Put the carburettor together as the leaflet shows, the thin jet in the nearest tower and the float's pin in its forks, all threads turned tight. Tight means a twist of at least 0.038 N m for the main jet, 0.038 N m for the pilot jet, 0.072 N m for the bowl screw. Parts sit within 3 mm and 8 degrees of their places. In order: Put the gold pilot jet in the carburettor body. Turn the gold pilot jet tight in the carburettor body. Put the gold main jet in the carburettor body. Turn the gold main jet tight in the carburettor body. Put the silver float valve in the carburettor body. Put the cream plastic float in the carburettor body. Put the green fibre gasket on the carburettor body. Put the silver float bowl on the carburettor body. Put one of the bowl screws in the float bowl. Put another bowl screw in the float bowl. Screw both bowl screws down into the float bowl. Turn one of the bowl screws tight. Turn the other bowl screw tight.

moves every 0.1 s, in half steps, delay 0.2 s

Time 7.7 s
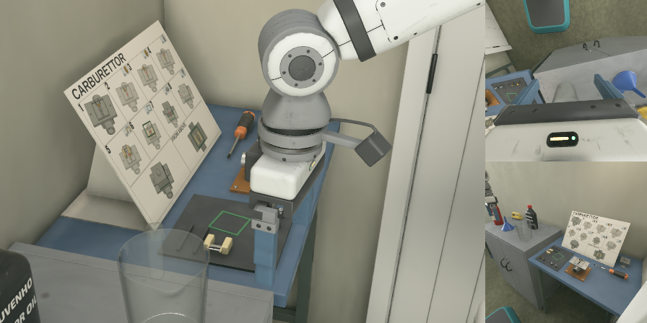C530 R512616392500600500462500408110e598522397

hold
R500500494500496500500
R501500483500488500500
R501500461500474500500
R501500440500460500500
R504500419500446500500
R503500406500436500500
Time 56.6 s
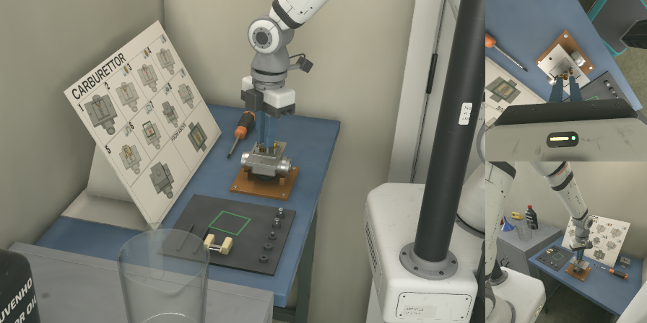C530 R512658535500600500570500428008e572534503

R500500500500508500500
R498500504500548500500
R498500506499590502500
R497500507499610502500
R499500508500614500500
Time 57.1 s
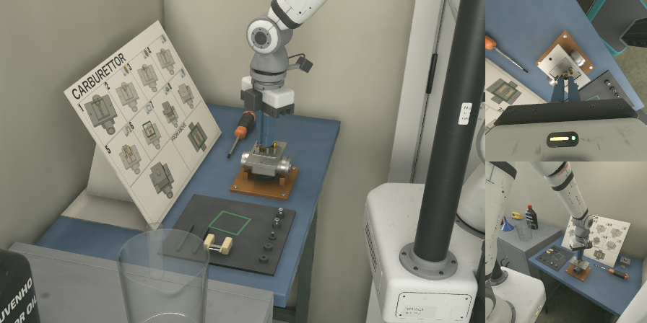C530 R512658536500600500535500406007e572534504

R501500507500614500500
R501500507500614500500
R504500506500614500500
R504500506500614500500
R505500504500614500500
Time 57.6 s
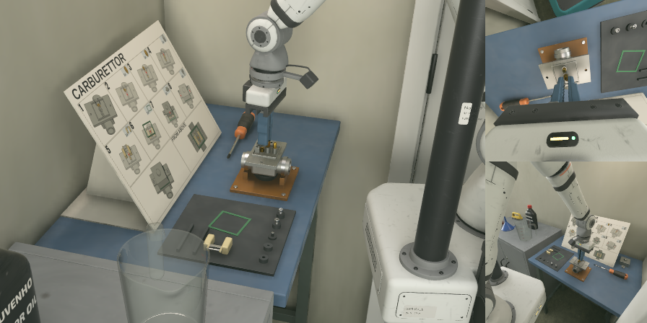C530 R512658537500600500445500417007e571534504

R506500502499606502510
R504500502499568502505
R502500501500526500500
hold
R498500499500492500500
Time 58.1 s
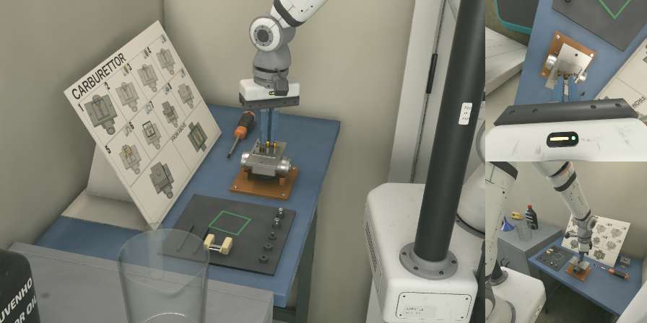C530 R513658538500600500403500474012e572534505

R497500497500454500500
R495500496500412500500
R495500496500390500500
R495498496500386500500
R496498494500384500500
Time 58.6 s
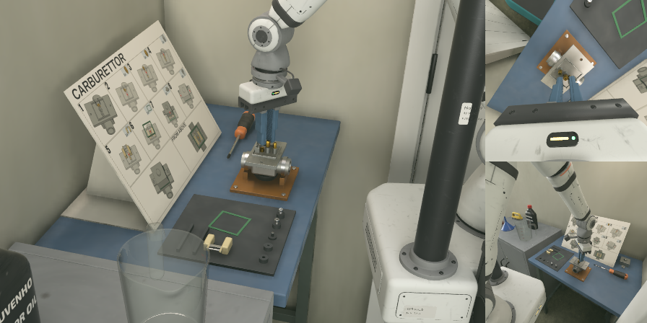C530 R512658538500600500438500422012e572534505

R497500492500384500500
R499500491500386500500
R501500492500386500500
R502500494502386501500
R504500495502394501488
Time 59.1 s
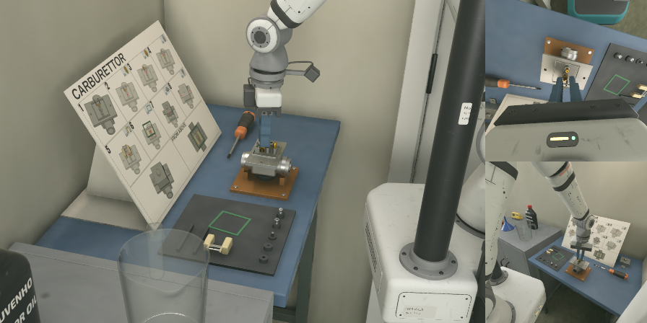C530 R512658536500600499537500407012e571534504

R503500497501432498500
hold
R500500500500496500500
hold
hold
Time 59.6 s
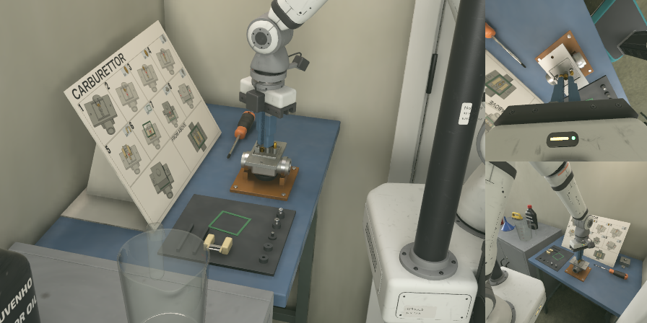C530 R513658535500600500571500430007e572534503

R497500501500546500500
R496500505500594500500
R497500507500614500500
R499500508499614502500
R500500506499614502500
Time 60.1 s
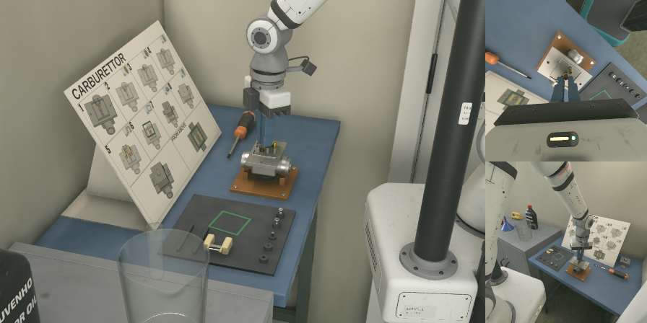C530 R512658536500600500525500403007e571534504

R501500507500614500500
R504500506500614500500
R504500506500614500500
R505500504500614500500
R506500502500606500510
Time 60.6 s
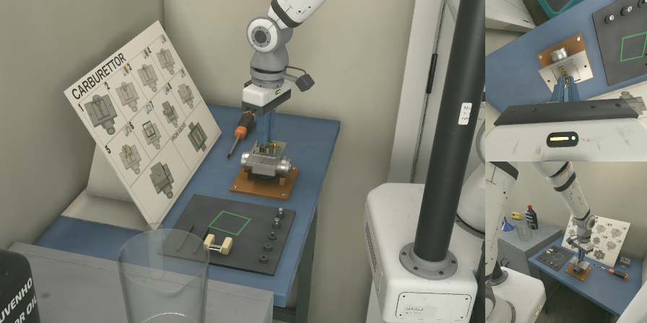C530 R513658538500600500422500438007e571534505

R504500502500568500505
R502500501500526500500
hold
R500498500500492500500
R496498498500454500500
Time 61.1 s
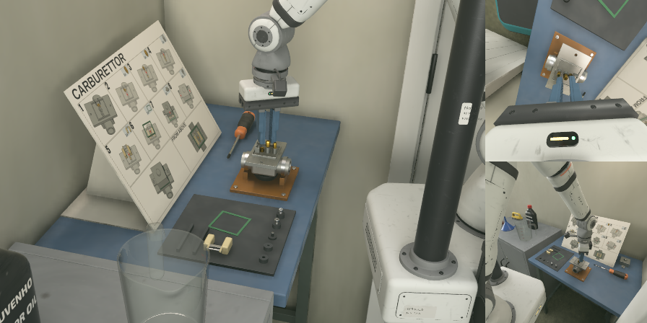C530 R513658538500600500403500474012e572534505

R494500498500410500500
R493500495500390500500
R494500493500386500500
R497500492500386500500
R499500493500386500500
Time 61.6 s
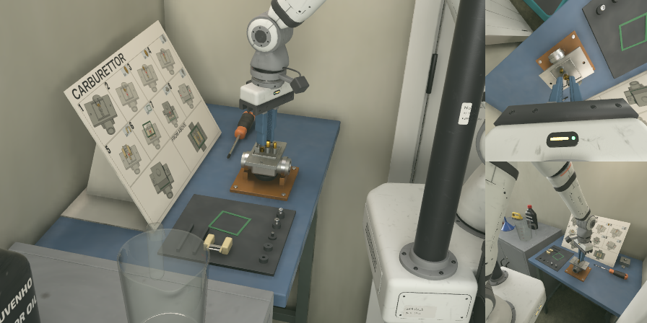C530 R512658537500600500447500415012e571534504

R499500493500386500500
R500500494500386500500
R503500493500386500500
R505498493500392500488
R503498497500432500500
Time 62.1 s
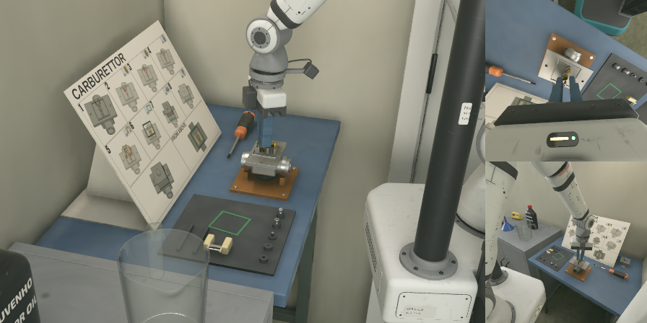C530 R512658535500600500547500411012e571534504

R501500498500474500500
hold
R500502500500508500500
R498502504500548500500
R498502506500590500500
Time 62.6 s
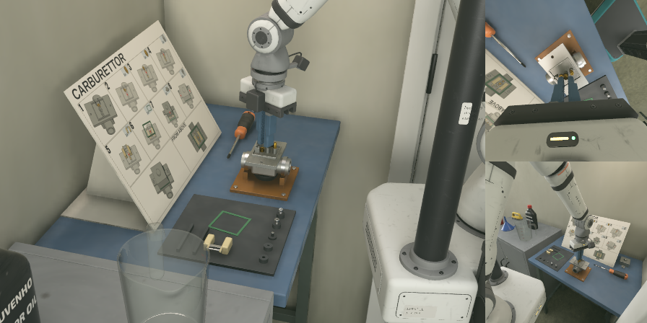C530 R512658535500600500570500428007e572534503

R497502507500610500500
R499502508500614500500
R501502507500616500500
R501500507500618500500
R504502506500616500500
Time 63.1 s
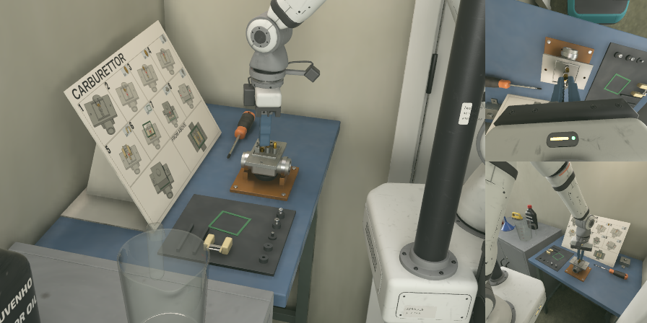C530 R512658537500600500485500401007e571534504

R504502506500616500500
R507502505500614500500
R506500502500606500510
R504500502500568500505
R502500501500526500500
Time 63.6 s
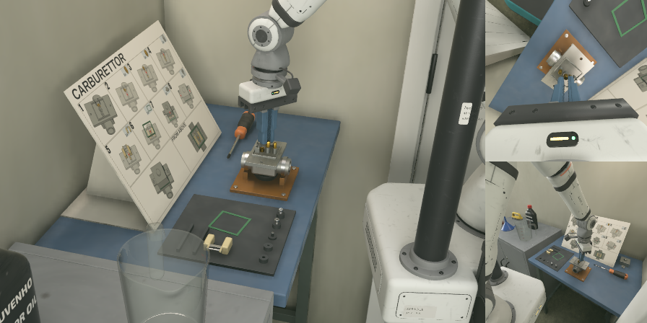C530 R513658538500600500407500463007e572534505

R500500500
R500500500500492500500
R496500498500454500500
R495500496500412500500
R493500495500390500500
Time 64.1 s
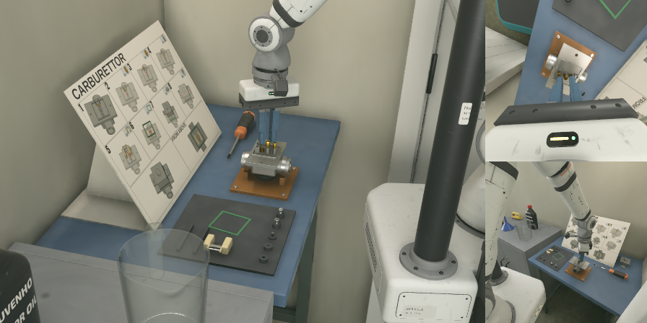C530 R513658538500600500408500461012e572534505

R494500493500386500500
R496500494500386500500
R499498493500386500500
R500498494500386500500
R501500492500384500500
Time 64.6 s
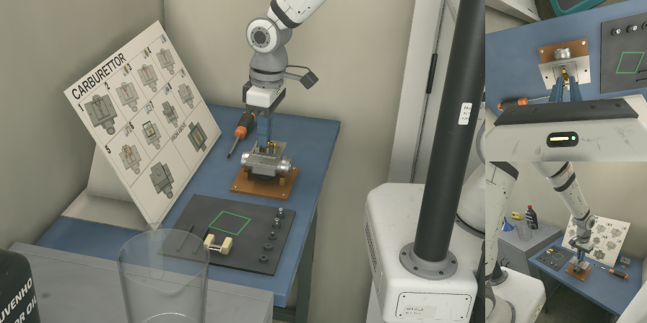C530 R512658536500600500496500400012e571534504

R503500493500384500500
R502500494500394500488
R503500497500434500500
R501500498500474500500
hold
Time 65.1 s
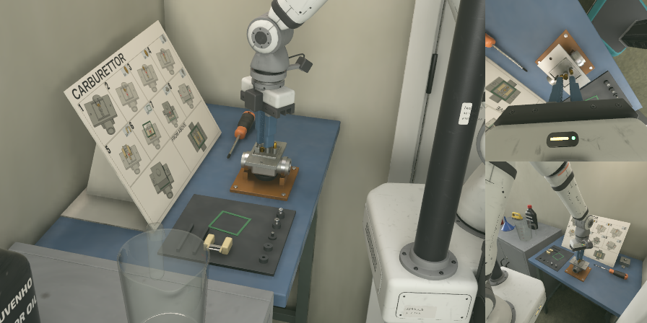C530 R512658535500600499570500428010e572534504

R500500500
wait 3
R499500502500546500500
R496500505500594500500
R497500507500614500500
R499500508500614500500
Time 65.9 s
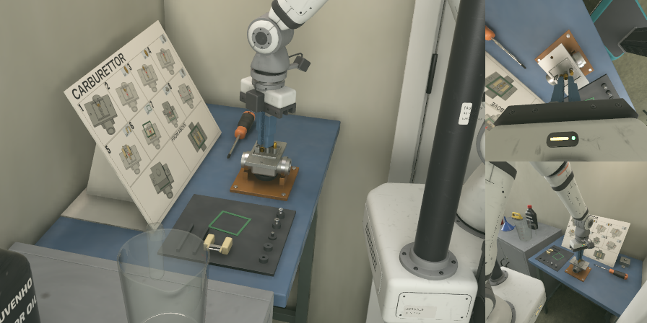C530 R512658535500600500554500416007e571534504

R501500507500614500500
R501500507500614500500
R504500506500614500500
R504500506500614500500
R505500504500614500500
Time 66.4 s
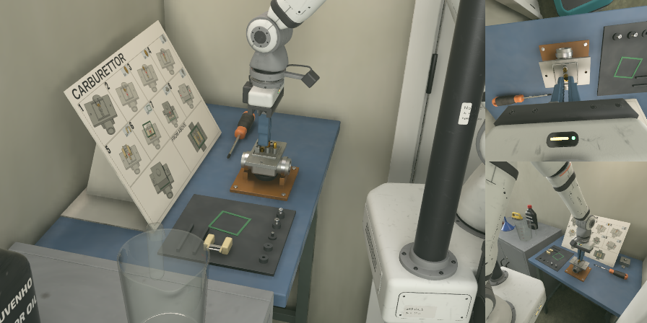C530 R512658537500600500454500411007e571534505

R506500502500606500510
R504500502500568500505
R502500501500526500500
hold
R500500500500492500500
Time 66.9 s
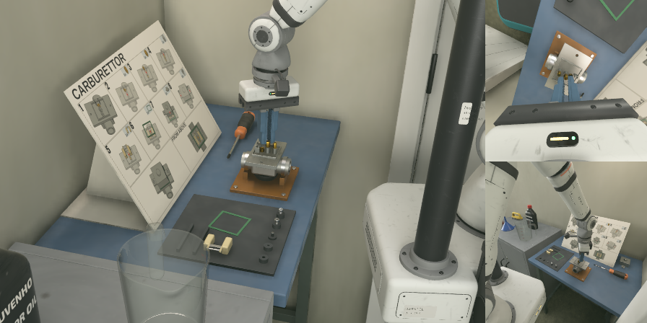C530 R513658538500600500404500473011e572534505

R496500498500454500500
R495500496500412500500
R493498495500390500500
R494498493500386500500
R496500494500384500500
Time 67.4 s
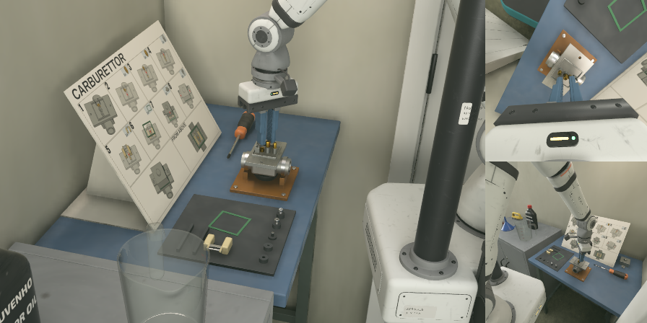C530 R513658538500600500423500436012e571534505

R499500493500384500500
R499500493500386500500
R501500492500386500500
R503500493501386498500
R504498495502394501488
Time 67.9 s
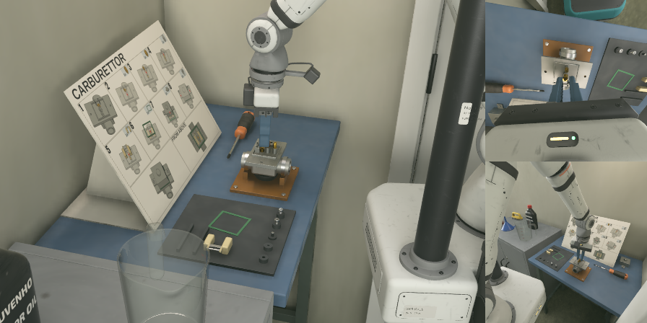C530 R512658536500600500528500404012e571534504

R503500497500432500500
R503500499500474500500
hold
R500500500500508500500
R499500502500548500500
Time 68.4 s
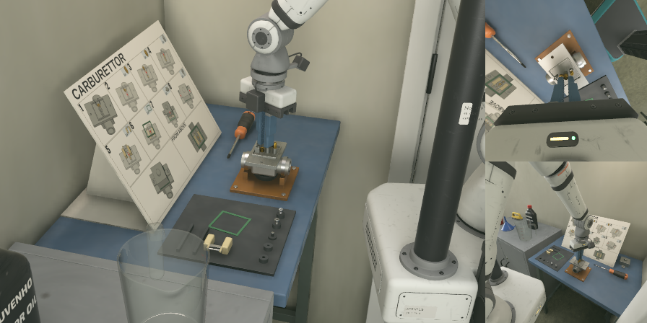C530 R513658535500600500571500430007e572534503

R496500505500590500500
R497500507500610500500
R499500508500614500500
R501500507500614500500
R501500507500614500500
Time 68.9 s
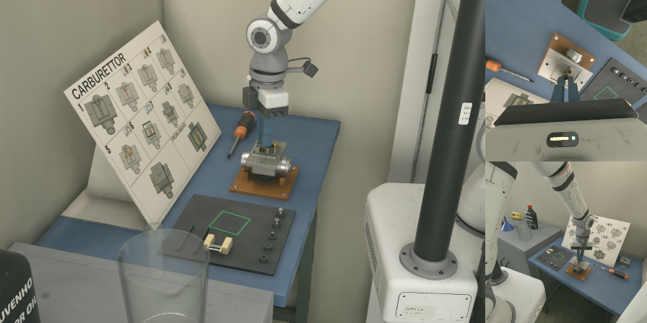C530 R512658536500600500504500400007e571534504

R504500506500614500500
R504500506499614502500
R505500504499614502500
R506500502500606500510
R504500502500568500505
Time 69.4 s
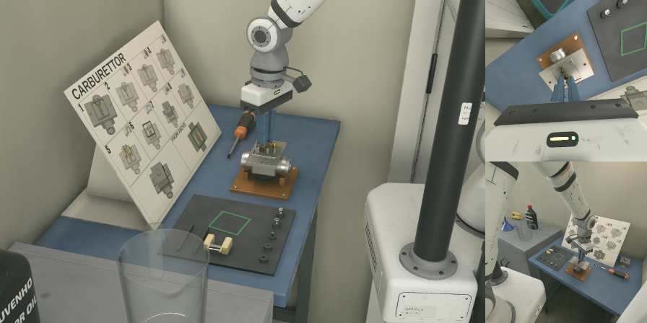C530 R513658538500600500422500438007e572534505

R502500501500526500500
R500500500
R500500500500492500500
R496500498500454500500
R495500496500412500500
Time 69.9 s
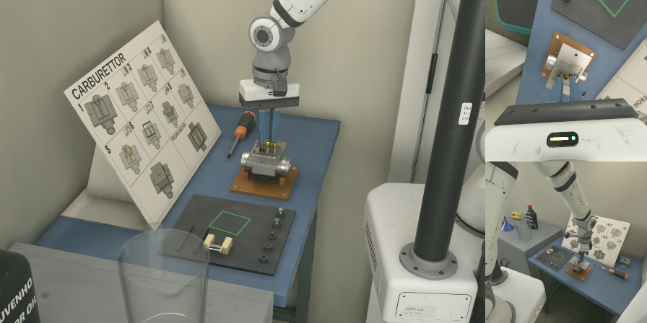C530 R513658538500600500404500473012e572534505

R493500495500390500500
R496500494500386500500
R496500494500384500500
R497498492500384500500
R499498493500386500500
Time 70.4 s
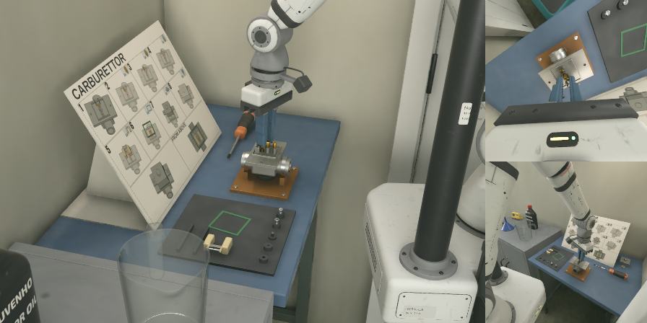C530 R512659537500600500456500410012e571534505

R501500492500386500500
R503500493502386501500
R504500495502394501488
R503500497501432498500
hold
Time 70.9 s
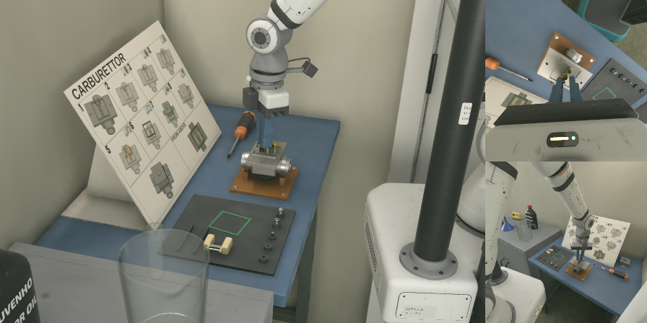C530 R512658535500600500555500417012e572534503

R500500500500496500500
R500500500
hold
hold
hold
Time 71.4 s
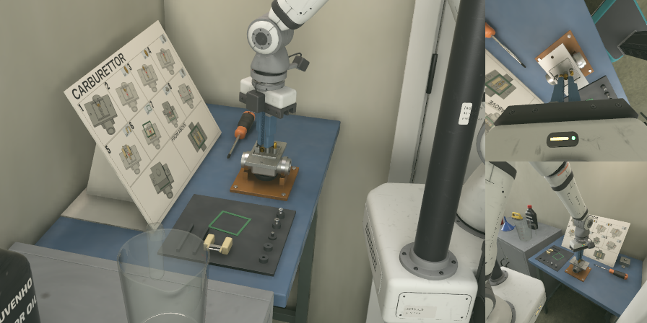C530 R513658535500600500571500430007e572534503

R499500502500546500500
R496500505500594500500
R497500507500614500500
R499500508500614500500
R500500506499614502500
R501500507499614502500
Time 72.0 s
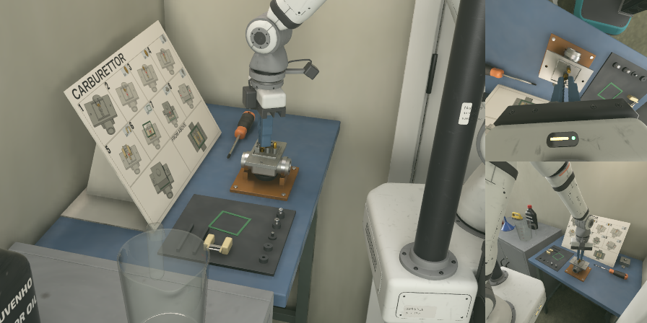C530 R512658537500600500494500400007e571534504

R504500506500614500500
R504500506500614500500
R505500504500614500500
R506500502500606500510
R504500502500568500505
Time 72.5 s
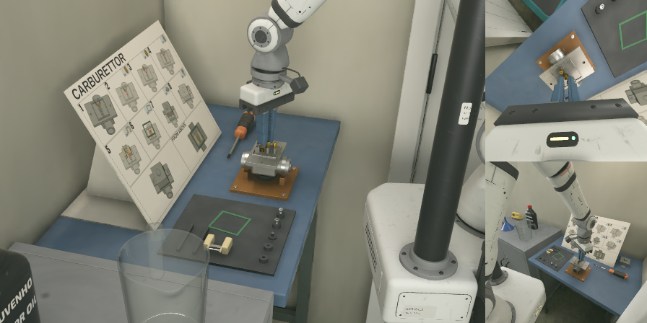C530 R513658538500600500416500446007e571534505

hold
R500500500500504500500
R500500500500492500500
R498500499500454500500
R495500496500412500500
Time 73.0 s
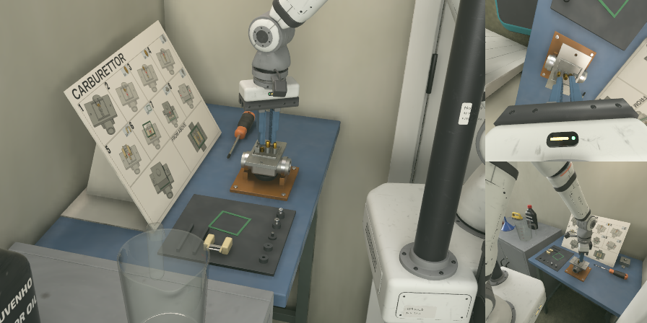C530 R513658538500600500404500472012e572534505

R493500495500390500500
R494500493500386500500
R496498494500386500500
R499498493500386500500
R499500493500384500500
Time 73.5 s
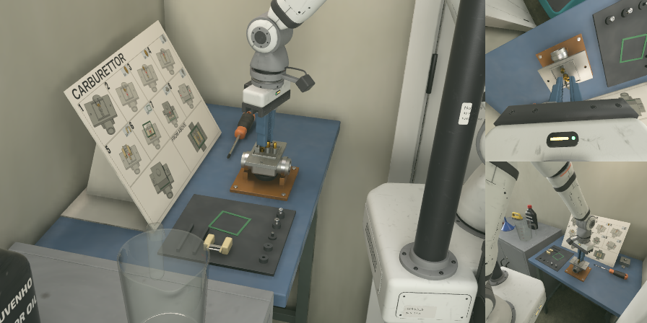C530 R512659537500600500465500406012e571534504

R501500492500384500500
R503500493500386500500
R504500495502394501488
R503500497502432501500
hold
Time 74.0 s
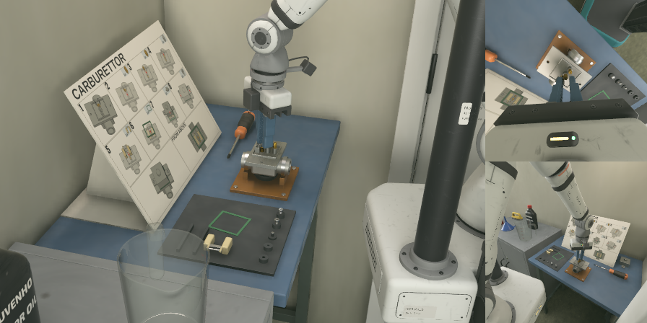C530 R512659535500600500568500427009e572534504

hold
R500500500501508498500
R497500501500546500500
R496500505498588499500
R497500507498610499500
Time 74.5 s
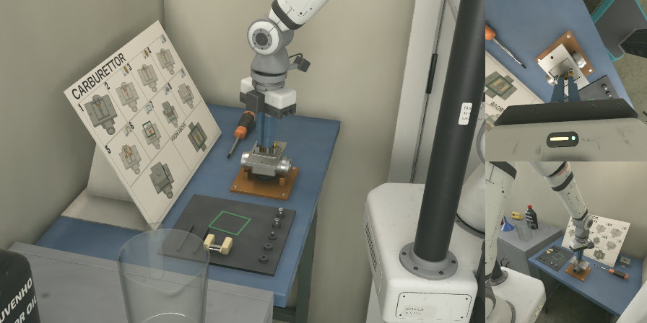C530 R512659535500600500561500421007e571534503

R499500508500614500500
R500500506502614501500
R501500507500614500500
R504500506499614502500
R504500506499616502500
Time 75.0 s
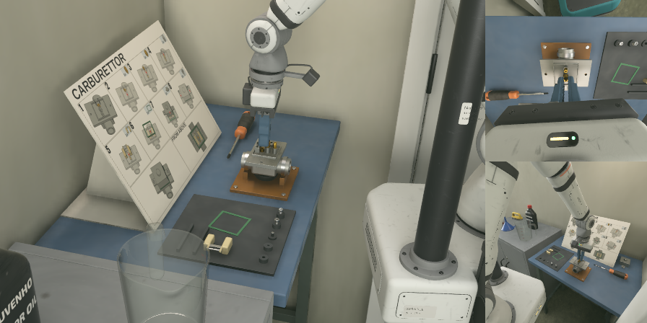C530 R512659537500600500454500411007e571535505

R505500504500616500500
R506500502500606500510
R504500502500566500505
R502500501500526500500
hold
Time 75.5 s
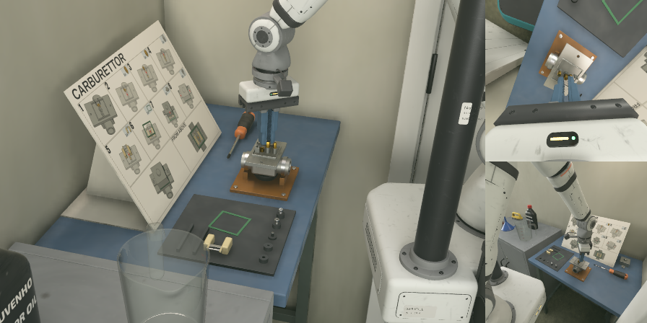C530 R513659538500600500404500473012e572534505

R500498500500492500500
R496498498500452500500
R495500496500410500500
R493500495500390500500
R494500493500386500500
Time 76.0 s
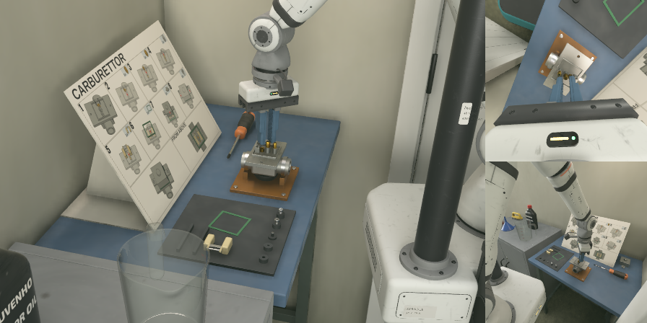C530 R513659538500600500417500444012e571534505

R496500494500386500500
R499500493500386500500
R500500494500386500500
R501498492502386501500
R501498492502386501500
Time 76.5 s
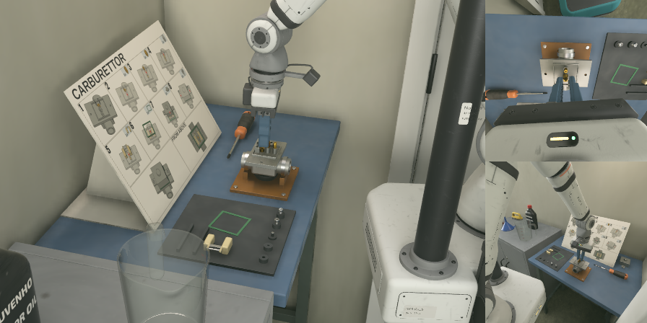C530 R512659536500600499507499400012e571534504

R503500493501394498488
R503502497501432498500
R502500501500474500500
hold
hold
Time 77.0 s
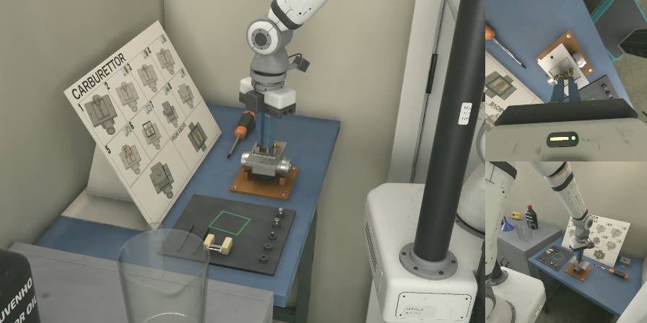C530 R512658535500600500571500430007e572534503

hold
R498500504500548500500
R498500506500596500500
R499500508500616500500
R499500508500616500500
R501500507500618500500
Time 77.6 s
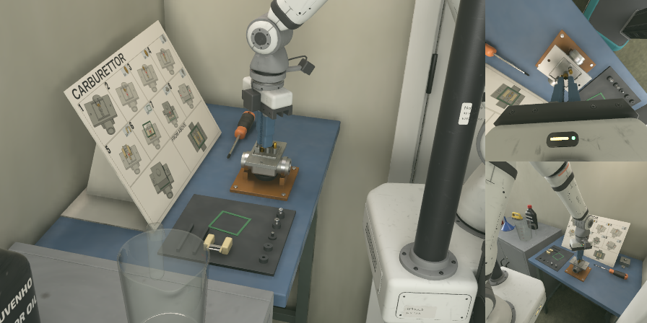C530 R512659536500600500524500403007e571534504

R503500508500618500500
R504500506500616500500
R507500505500616500500
R507500503499618502500
R507500503499610502500
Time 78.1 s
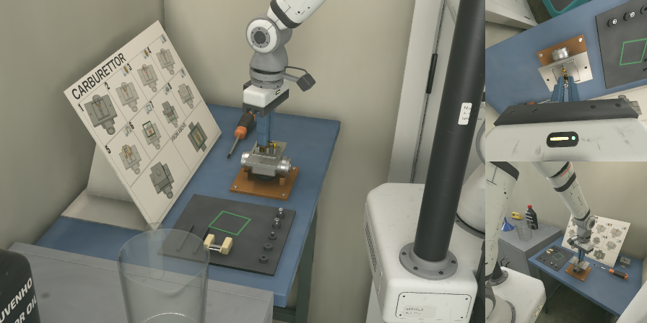C530 R512659538500600500434500425007e571535505

R504500500500570500500
hold
R501500498498504499500
hold
hold
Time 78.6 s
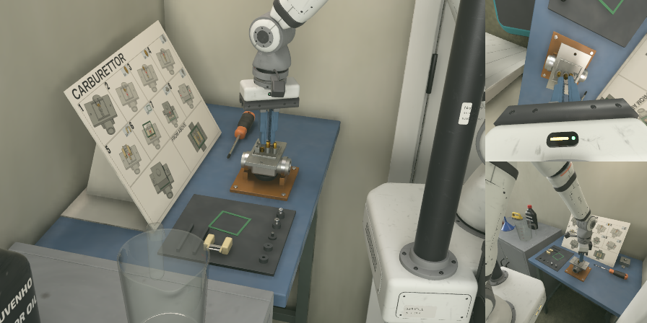C530 R513659538500600500402500479007e572534505

R501500498500500500510
R501500498500500500505
hold
hold
R498500499500494500500
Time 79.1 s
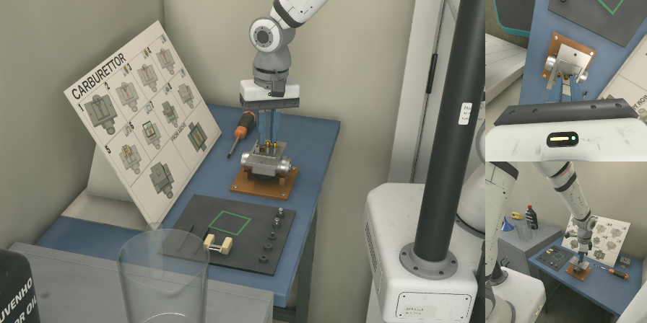C530 R514659538500600500402500479012e572534505

R496500498500462500500
R494500498500426500500
R494498498500408500500
R495498496500404500500
R495500496500404500500
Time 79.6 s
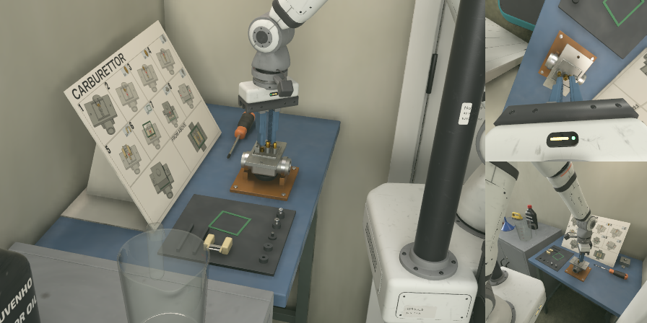C530 R513659538500600500416500446012e571535505

R497500497500412500488
R499500497500444500500
hold
hold
R500500500500506500500
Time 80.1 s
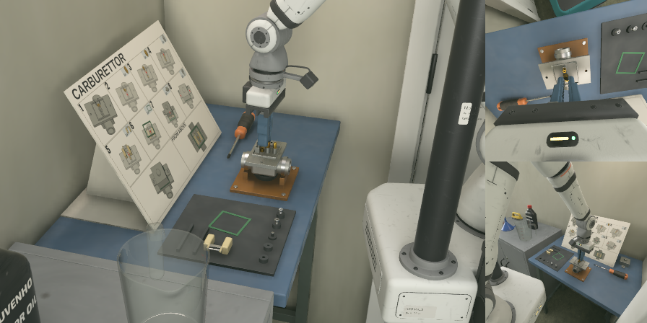C530 R512659537500600500469500405008e571535505

R501500503500538500500
R503500503500574500500
R505500504500594500500
R507500503500596500500
R508500501500596500500
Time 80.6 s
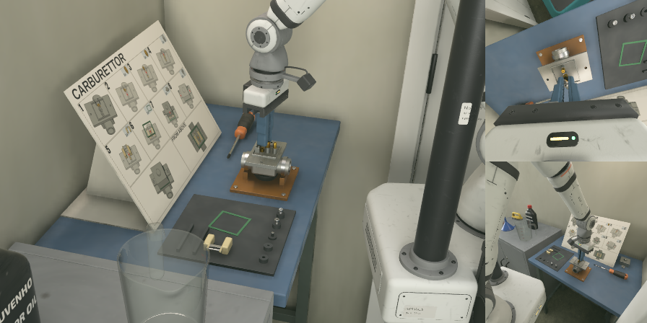C530 R512659538500600500439500421008e571535505

R511500494498590499500
R509500489496558498500
hold
hold
hold
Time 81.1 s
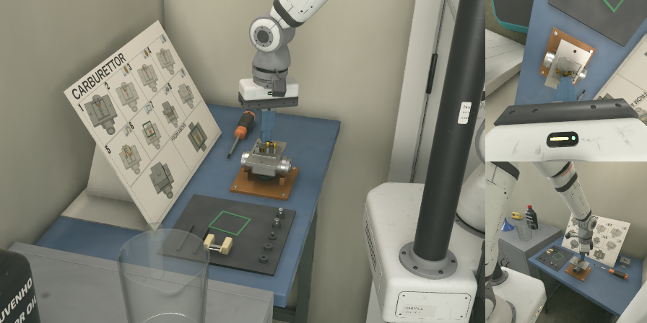C530 R513659540499600501402499479000e572534505

R501498498500500500500
hold
hold
R502500496
hold
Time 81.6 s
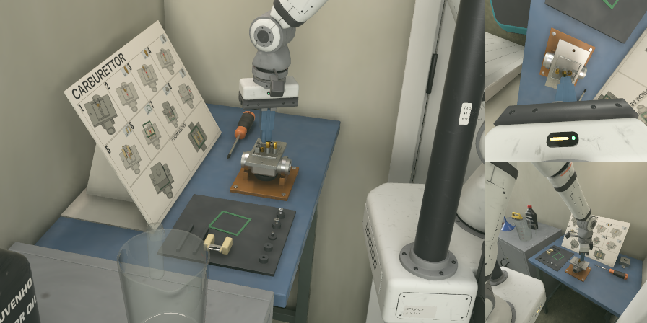C530 R513658540499600502402499479000e572534505

R502498496
R502486496
R501474492500496500500
R502464475498486499500
R502468453499474497515
R501492425499458497500
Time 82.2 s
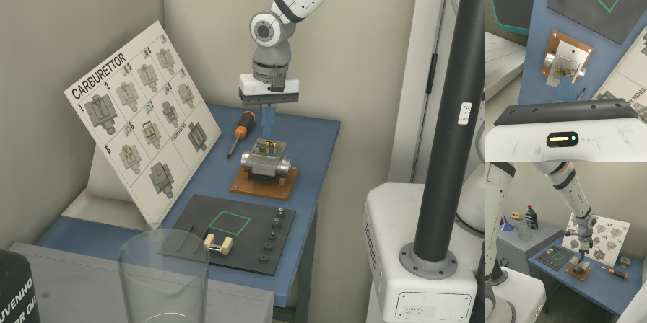C530 R513654538499600501403499475000e575532503

R500516402499444497500
R500528392496438498500
R500530392496436498500
R502530392498438499500
R502530392500438500500
